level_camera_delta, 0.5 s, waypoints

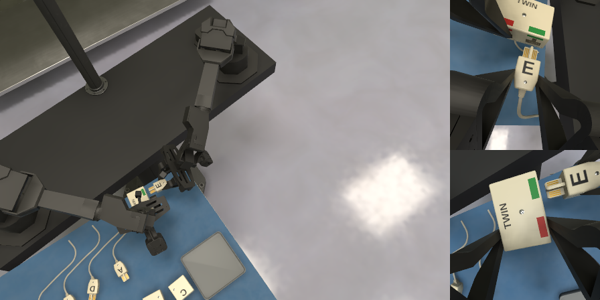R -271 1034 279, -21 89 40, 88 0 47, 54. L -214 1033 357, -55 79 -26, -47 -3 88, 29. Camera 1127, -2 91 41, 100 2 0

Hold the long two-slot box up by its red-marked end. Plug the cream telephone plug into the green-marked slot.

R500500500500500500490 L495499497500501500490
